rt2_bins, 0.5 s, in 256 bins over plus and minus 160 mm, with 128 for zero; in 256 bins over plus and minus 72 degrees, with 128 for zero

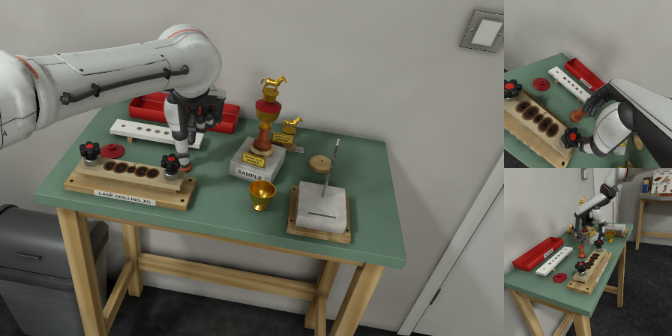R 765 -86 959, 0 0 -100, 95 30 -1, 57, tips 13 23 177, 34 101 178, 9 101 178, -14 57 94, -31 56 85. Camera 80 -401 1513, 76 18 -62, 31 -94 11

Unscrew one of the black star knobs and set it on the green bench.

0 108 148 128 128 128 122 173 135 131 128 128 128 128 128 128 128 128 128 128 128 128 128
